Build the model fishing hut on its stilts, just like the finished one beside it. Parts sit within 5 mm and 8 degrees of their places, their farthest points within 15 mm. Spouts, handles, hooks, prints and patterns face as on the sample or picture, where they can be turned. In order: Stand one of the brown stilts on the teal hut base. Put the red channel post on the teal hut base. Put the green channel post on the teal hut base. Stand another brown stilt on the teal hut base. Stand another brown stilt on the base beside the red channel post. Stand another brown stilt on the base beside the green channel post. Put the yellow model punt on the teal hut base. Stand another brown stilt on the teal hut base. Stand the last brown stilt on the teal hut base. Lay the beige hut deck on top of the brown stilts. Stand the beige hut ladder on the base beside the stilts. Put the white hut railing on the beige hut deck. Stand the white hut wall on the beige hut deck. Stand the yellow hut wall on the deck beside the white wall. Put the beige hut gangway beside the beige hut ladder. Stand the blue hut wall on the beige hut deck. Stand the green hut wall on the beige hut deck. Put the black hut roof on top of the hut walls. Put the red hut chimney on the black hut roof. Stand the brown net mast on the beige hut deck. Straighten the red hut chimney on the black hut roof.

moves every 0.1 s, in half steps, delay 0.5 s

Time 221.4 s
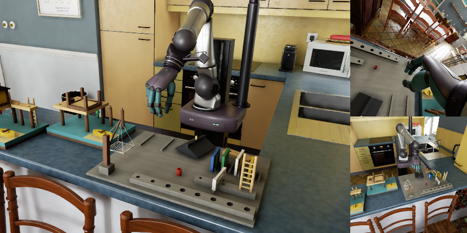C521 R499575456500600501436501423021t515529625i524565625m507565625r490540566l479539560e528500563

R627510410498482499500
R624514418500484500500
R617516425500486500500
R602520438499488502500
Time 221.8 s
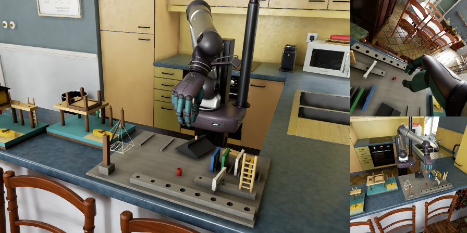C521 R520575438500600501444501417021t515529625i524565625m507565625r490540566l479539560e525504549

R584524450497490500500
R562526465498492499500
R542528477498494499500
R523522488
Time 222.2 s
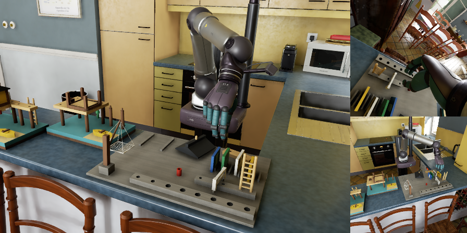C521 R541577423500600501452501412021t515529625i524565625m507565625r490540566l479539560e527511533

R511514496
R502506501
hold
hold
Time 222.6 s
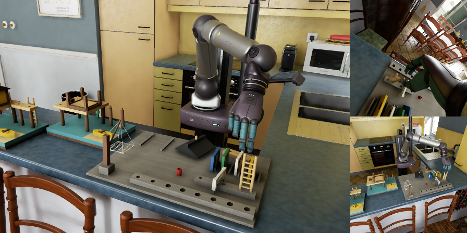C521 R554582416500600501456501410021t515529625i524565625m507565625r490540566l479539560e531517524

hold
R500498503
hold
hold
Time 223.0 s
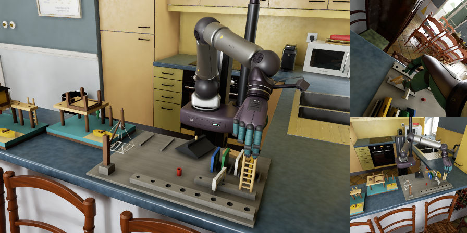C521 R555584415500600500457500410021t515529625i524565625m507565625r490540566l479539560e532517523

hold
hold
hold
hold
R497498503
hold
R496498505
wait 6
R497504503
